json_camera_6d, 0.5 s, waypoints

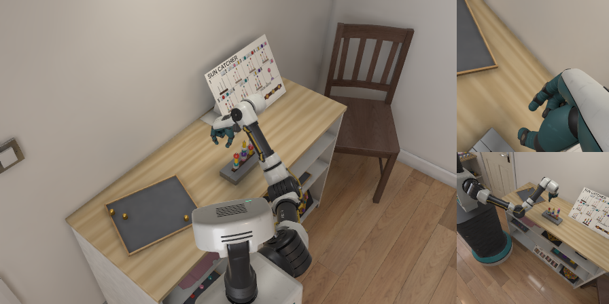R -24 -33 1552, -2 73 69, -93 -27 26, 15, tips 15 26 124, 15 68 126, 7 43 74, -10 40 66, -21 39 60. Base. Camera 2063, 0 -70 -72
{"arm": {"position": [-0.024, -0.033, 1.552], "rotation": [-0.376, 0.629, -0.681, -0.926, -0.274, 0.258], "gripper": 0.015, "thumb": [0.015, 0.026, 0.124], "index": [0.015, 0.068, 0.126], "middle": [0.007, 0.043, 0.074], "ring": [-0.010, 0.040, 0.066], "little": [-0.021, 0.039, 0.060]}, "base": [0.000, 0.000, 0.000]}

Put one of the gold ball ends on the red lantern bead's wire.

{"arm": {"position": [-0.186, 0.078, 1.516], "rotation": [-0.290, 0.670, -0.684, -0.957, -0.209, 0.201], "gripper": 0.015, "thumb": [0.015, 0.025, 0.124], "index": [0.015, 0.069, 0.126], "middle": [0.007, 0.043, 0.074], "ring": [-0.010, 0.040, 0.066], "little": [-0.021, 0.039, 0.059]}, "base": [0.000, 0.000, 0.000]}
